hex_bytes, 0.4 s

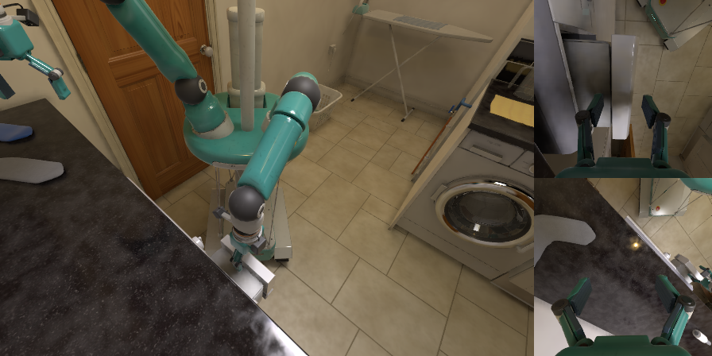R -461 267 464, 0 100 0, 100 0 7, 96. L -21 616 296, 0 100 0, 65 0 76, 62. Camera 741, 4 72 69, 100 -5 0

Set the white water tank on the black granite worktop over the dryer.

8008008008008008000008058018788008008005B2
